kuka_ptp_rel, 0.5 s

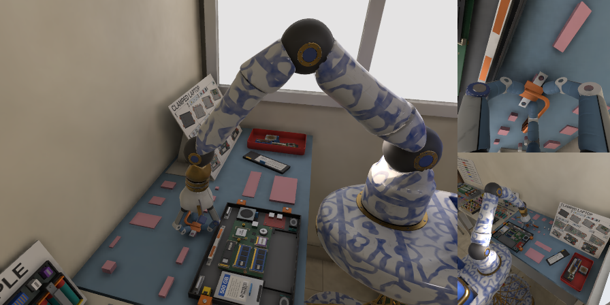R joints -17 44 -8 101 9 29 5, 555 85 810, 11 -1 -99, 99 -2 11, 33, tips 0 -25 132, 22 12 133, -21 11 133. Torso joints 527. Base. Camera 303 649 1401, 23 -84 -50, -97 -26 0

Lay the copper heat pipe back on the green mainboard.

PTP_REL {A1 -0.13, A2 -1.40, A3 -0.25, A4 0.14, A5 -0.24, A6 1.27, A7 0.11}
GRIP(17.6)
